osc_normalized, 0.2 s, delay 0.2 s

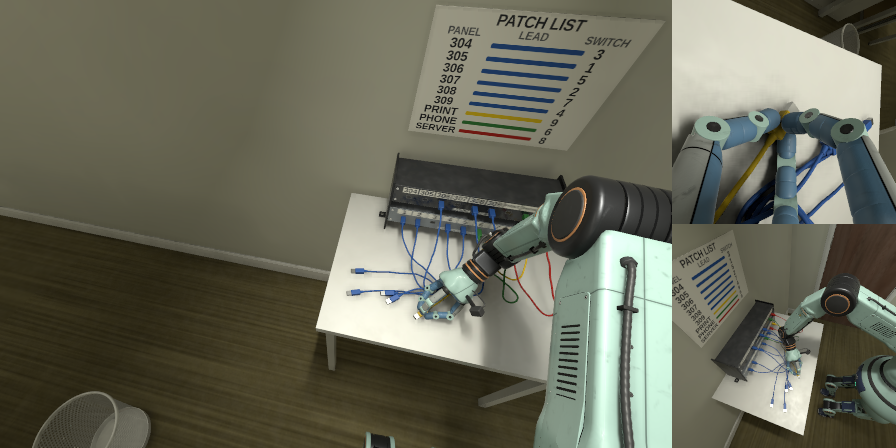R 383 60 17, -46 56 -69, 45 82 36, 7, tips 0 -13 145, 6 3 142, -11 10 146. Base. Camera 47 226 758, 61 13 -78, 21 -98 0

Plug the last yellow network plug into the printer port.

[-0.002, 0.001, 0.010, 0.000, 0.000, 0.000, 1.00, 0.000, 0.009, -0.007, -0.014, -0.009, -0.007, 0.013, -0.013, -0.013, 0.000, 0.000, 0.000]
